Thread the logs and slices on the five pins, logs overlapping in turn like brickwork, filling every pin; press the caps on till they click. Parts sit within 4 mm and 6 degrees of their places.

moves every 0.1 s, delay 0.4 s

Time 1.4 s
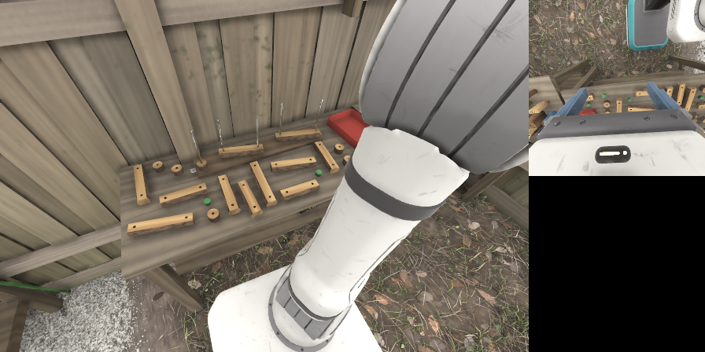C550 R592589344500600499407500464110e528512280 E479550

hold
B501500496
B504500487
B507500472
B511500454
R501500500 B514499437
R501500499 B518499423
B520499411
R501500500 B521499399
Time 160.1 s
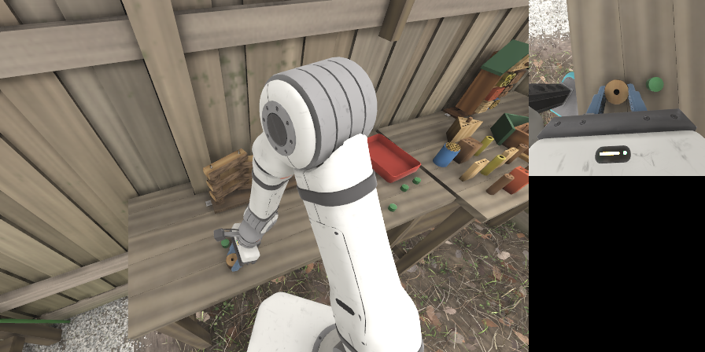C548 R474673314461591484463501593038e512531299 E516548

R530464530499501500500
R534471534500502500500
R537478537500503500500
R539483539500504500500
R540486540500505500500
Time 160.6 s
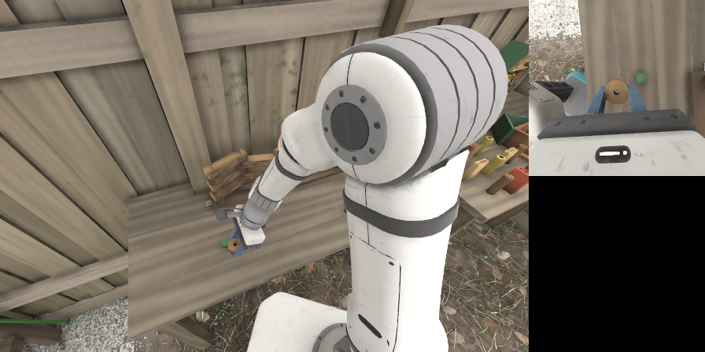C548 R478652318461591484463500593038e525520285 E516548

R540487540500506499500
R539487540500507499500
R539487540500508500500
R539487541501507500500
R540487540501507500500
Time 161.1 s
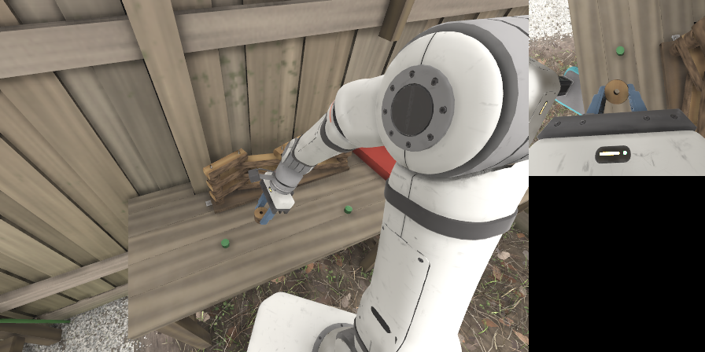C548 R498640337460590486469501595038e536519285 E516548

R539487540500507499500
R540487540500508499500
R540487540500507500500
R540487540500507500500
R539487540500507500500
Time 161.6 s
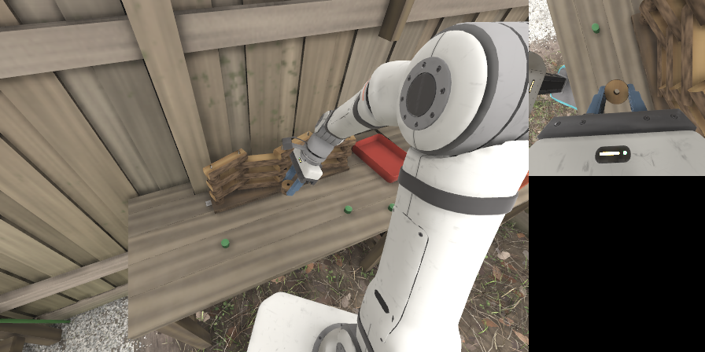C548 R518633358458591492481500598038e543521292 E516548

R539487540501508500500
R540487540501508500500
R540487540500507499500
R540488540500507499500
R540489540500507500500
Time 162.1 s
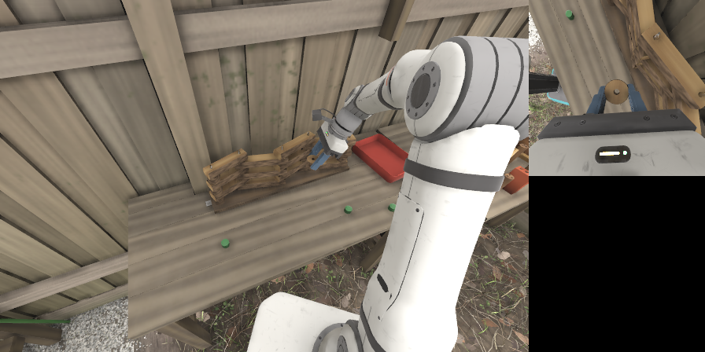C548 R539627379458591496494501600038e551527302 E516548

R541490540501507500500
R540492540501506500500
R538495539501505500500
R536498536
R528501527
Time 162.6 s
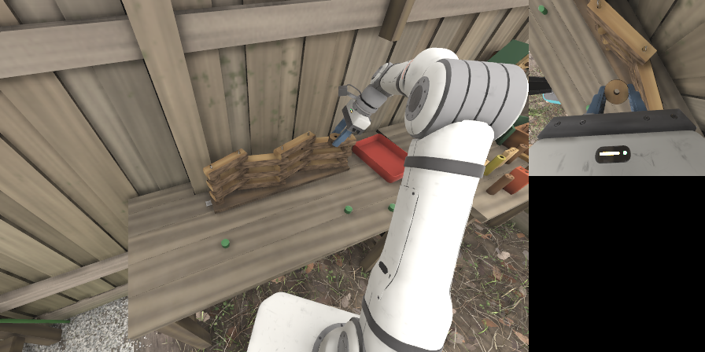C548 R560620400458591502507501600038e561537314 E516548

R518502518500501500500
R507500508
hold
hold
R500500500
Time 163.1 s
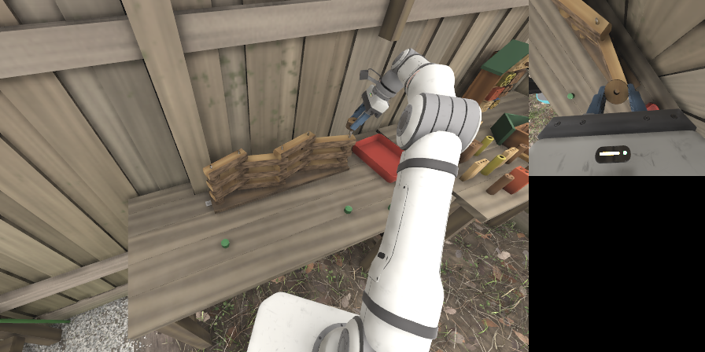C548 R578618419458591505514501599038e571556328 E516548

hold
hold
R500503499
R500507500
R500509500
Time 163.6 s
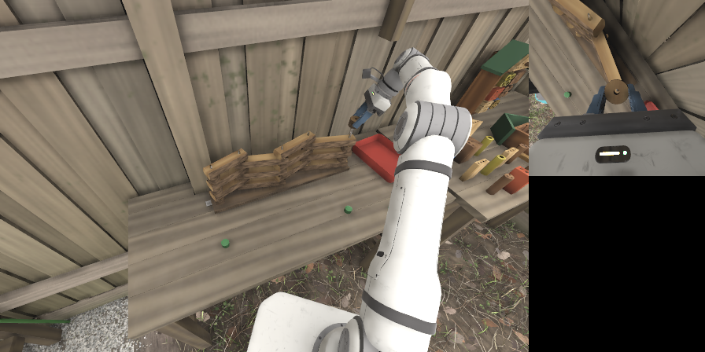C548 R581618421458591505515501599038e573560331 E516548

R500509500
R500508499
R500510500
R500515500
R500520500
